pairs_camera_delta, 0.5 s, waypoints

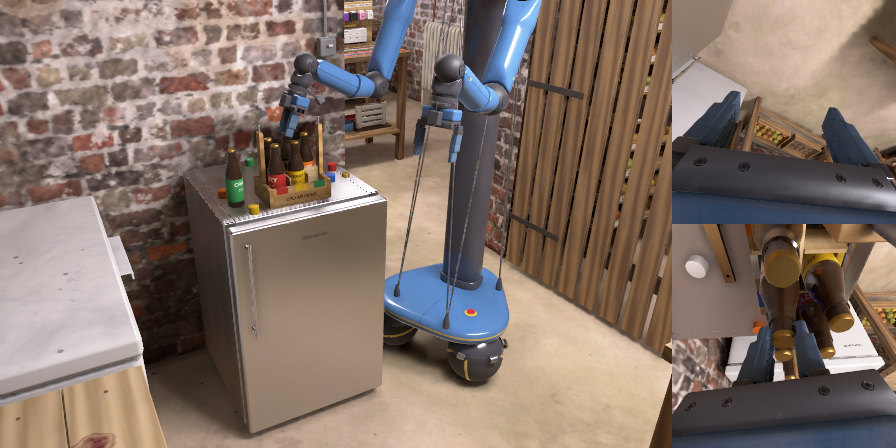R -164 -300 1896, -30 93 20, 60 35 -72, 27. L 264 -187 1554, -13 96 27, 79 26 -56, 94. Base. Camera 1626, -1 -90 -44

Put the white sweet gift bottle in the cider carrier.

R: position x=+1 y=+13 z=+8 grip=+10 | L: position x=-5 y=+0 z=-8 rotation rx=-0.1 ry=+0.0 rz=+0.1 | base forward=+0 left=+0 turn_left=+0.0
